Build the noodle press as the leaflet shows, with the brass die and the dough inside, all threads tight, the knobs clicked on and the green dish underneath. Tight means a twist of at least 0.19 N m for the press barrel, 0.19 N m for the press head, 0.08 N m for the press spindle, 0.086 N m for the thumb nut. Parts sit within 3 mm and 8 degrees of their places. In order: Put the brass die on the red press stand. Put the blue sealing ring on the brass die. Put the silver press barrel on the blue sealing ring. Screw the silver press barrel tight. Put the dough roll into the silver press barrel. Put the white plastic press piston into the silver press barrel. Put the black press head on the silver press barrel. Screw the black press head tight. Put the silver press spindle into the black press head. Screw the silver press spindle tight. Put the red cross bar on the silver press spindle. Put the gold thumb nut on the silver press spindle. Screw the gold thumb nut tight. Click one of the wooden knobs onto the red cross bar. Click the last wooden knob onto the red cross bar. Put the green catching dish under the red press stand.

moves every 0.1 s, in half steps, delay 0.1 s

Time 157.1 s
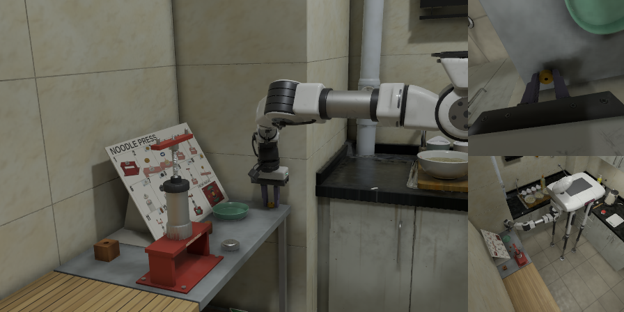C514 R524626597505599513409500541026e527533507

R485408475500494500500
R473398455500490500500
R464404436498486499500
R454414422498484499500
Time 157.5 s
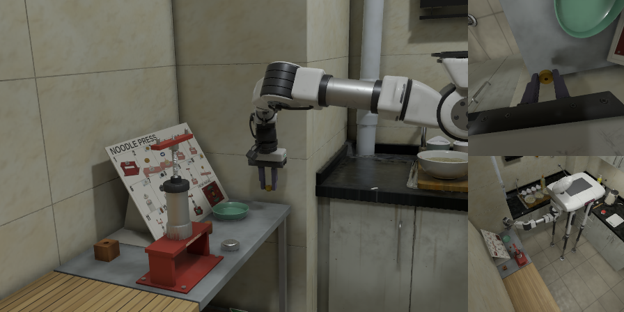C514 R521609593504599513407499537026e524521499

R451422416499482497500
R447426411498480499500
R447426411500480500500
R447426411500480500500
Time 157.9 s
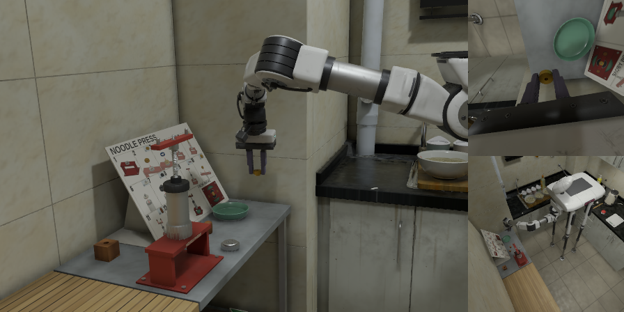C514 R511592576503599514403500524026e522509482

R447428411498480499500
R449428412498480499500e509470419
R448428413500482500500e507486415
R446426412500482500500e508494418
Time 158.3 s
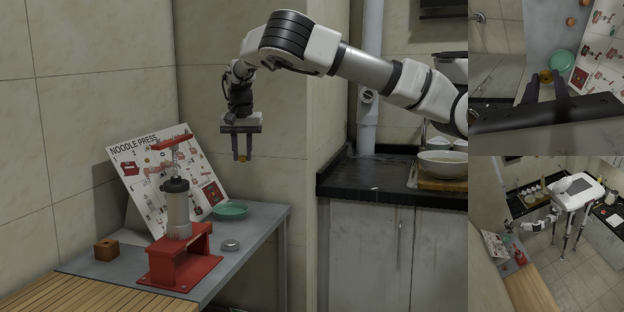C514 R500577557501599514401500510026e523499464

R447426411498480499500e509500424
R449428412498480499500e510504429
R449428412500480500500e511506435
R446426412500480500500e517494444
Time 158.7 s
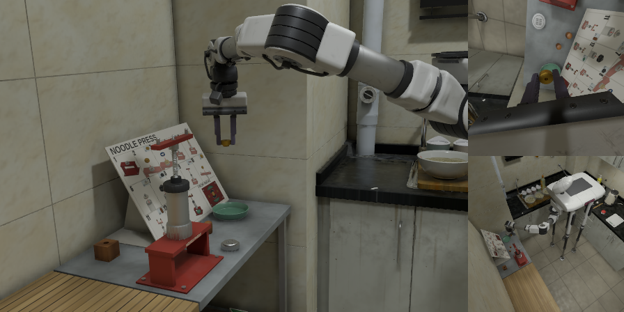C514 R489562539499599514400500496026e525499447

R446426412500480500500e520486453
R448426413498480499500e514500459
R449428412498480499500e515498464
R449430412500480500500e518486471
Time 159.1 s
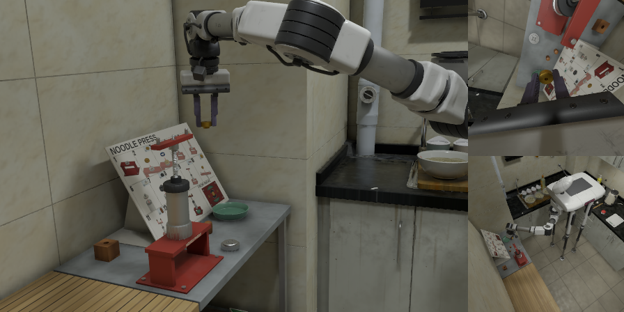C514 R479546520497599514402500482026e528498437

R451434413500480500500
R453464419500482500500
R458502430500484500500
R472530456
